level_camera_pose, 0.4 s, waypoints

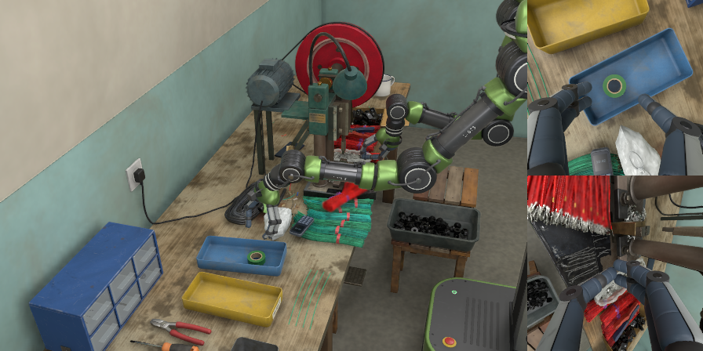R 316 1011 1774, -63 72 29, -69 -69 22, 0, tips 0 -6 145, 12 6 147, -12 5 146. L -80 1000 1342, -28 92 -28, -71 0 70, 65, tips 0 42 145, 12 -40 147, -12 -41 147. Camera 1085, -3 52 85, 100 6 0
R579753694437572529431431522000t500500500i500500500m500500500 L480750585472592472429500570065t500500500i500500500m500500500

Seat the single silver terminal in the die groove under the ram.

R579753694444578527426467441000t500501499i500498499 L480750585472592472429500570066
